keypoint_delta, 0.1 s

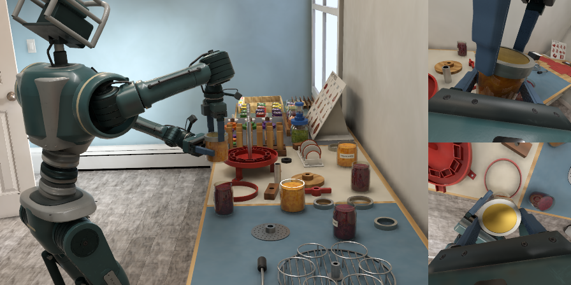R -18 479 1726, 0 100 0, 37 0 -93, 82. L -11 530 1721, 81 10 -58, -58 0 -81, 80. Base. Camera 699, -1 28 96, 100 5 0

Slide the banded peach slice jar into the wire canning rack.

R500500500505500492494500509 L499499498489500480518500528 B500500500
